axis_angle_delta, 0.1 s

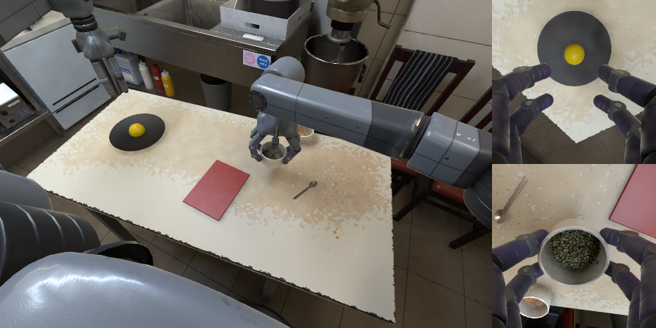R 595 184 108, 1 0 -100, -34 94 0, 61, tips 23 -40 175, 22 41 175, -22 40 175, -22 -43 175. L 541 751 220, 0 0 -100, -50 -87 0, 56, tips 22 38 176, 22 -38 176, -22 -38 176, -22 38 176. Camera 118 35 675, 55 28 -78, 46 -89 0

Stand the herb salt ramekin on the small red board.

right position: -4.0 3.7 0.1; rotation: 0.60 0.69 0.41 0.2; gripper: 4.7; thumb: 0.0 1.5 -0.3; index: 0.0 -2.3 -0.5; middle: 0.0 -2.2 -0.5; ring: 0.0 2.4 -0.5
left position: 0.0 0.0 0.0; gripper: 5.6; thumb: 0.0 0.1 0.0; index: 0.0 0.0 0.0; middle: 0.0 0.0 0.0; ring: 0.0 0.0 0.0
